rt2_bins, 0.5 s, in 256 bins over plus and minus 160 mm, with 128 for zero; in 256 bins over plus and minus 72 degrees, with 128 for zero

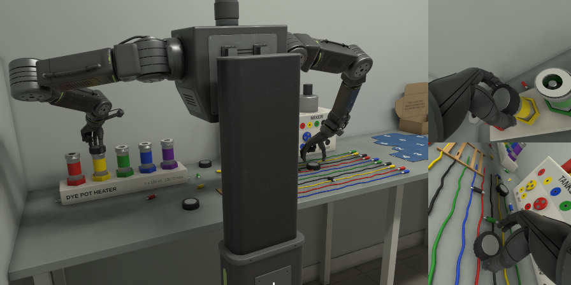R 298 -522 44, 0 0 -100, 54 84 0, 67, tips 13 0 104, 20 79 105, 5 79 105, -8 33 55, -18 33 50. L 496 322 182, 0 1 -100, -97 -24 0, 62, tips 13 -2 104, 20 -76 106, 5 -77 105, -8 -34 55, -18 -33 50. Base. Camera -825 452 528, 88 -40 -27, -43 -90 -4

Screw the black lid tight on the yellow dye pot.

0 129 129 112 128 128 128 45 128 128 128 128 128 128 128 128 128 128 128 128 128 128 128 128 129 128 127 127 115 133 128 122 128 128 136 128 128 138 128 128 128 128 128 128 128 128 128 128
